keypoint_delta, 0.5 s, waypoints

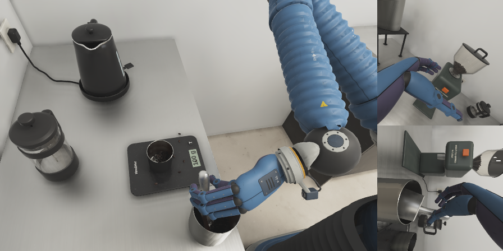R 74 455 195, -67 67 31, -58 -22 -78, 45, tips 15 13 144, 23 73 142, 6 71 142, -11 72 138. L 125 229 -95, -75 30 59, 58 -15 80, 116, tips 15 27 139, 23 -111 142, 6 -111 142, -11 -112 137. Camera 641, 6 79 61, 100 -8 0

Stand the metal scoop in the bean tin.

R520469486504504503497500493t500496499i500501500m500503501r500503500 L500500500
